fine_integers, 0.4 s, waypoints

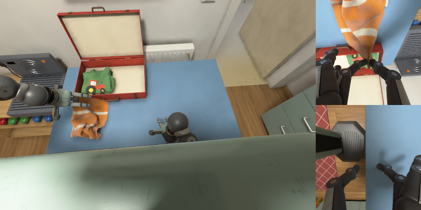R 272 -58 82, -2 14 -99, 100 8 0, 40, tips 0 -30 145, 23 103 129, 0 28 147, -23 103 129. L 483 391 183, 42 0 -91, 16 98 7, 1, tips 0 11 145, 23 -78 145, 0 -8 147, -23 -78 145. Base. Head -5 64. Camera 113 -3 805, 44 -4 -90, -8 -100 0
27200,-5806,8195,-20539,-22321,-1388,3981,0,-2954,14474,2303,10273,12912,0,2797,14657,-2303,10269,12915,48330,39109,18259,2410,26960,509,144,0,1087,14532,2303,-7754,14503,0,-827,14722,-2303,-7765,14519,0,0,0,-828,11155

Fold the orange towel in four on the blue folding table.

27247,-5838,8169,-20534,-22317,-1381,3945,0,-2934,14477,2303,10185,13013,0,2776,14658,-2303,10207,12927,49950,41797,18237,2404,26948,513,0,0,-558,13785,2303,-7904,14446,0,1672,13398,-2303,-7756,14526,-1410,-2505,-1,-828,11155
